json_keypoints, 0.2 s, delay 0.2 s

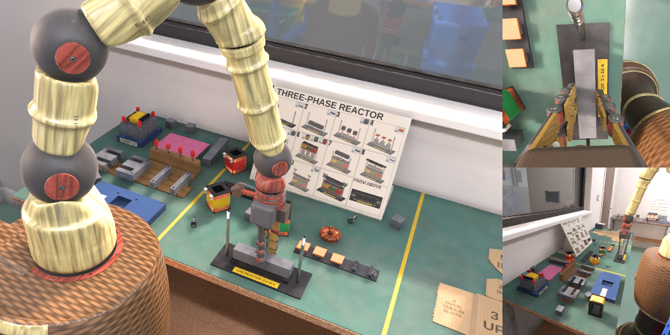R 343 -278 56, 0 0 -100, -100 -4 0, 29. Base. Camera -445 -601 878, 75 35 -56, 46 -89 6
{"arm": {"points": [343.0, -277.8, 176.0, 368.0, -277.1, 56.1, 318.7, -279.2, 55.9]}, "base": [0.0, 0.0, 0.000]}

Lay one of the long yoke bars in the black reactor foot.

{"arm": {"points": [342.6, -275.1, 175.4, 352.9, -275.0, 55.4, 332.9, -275.8, 55.4]}, "base": [0.1, 0.0, 0.000]}
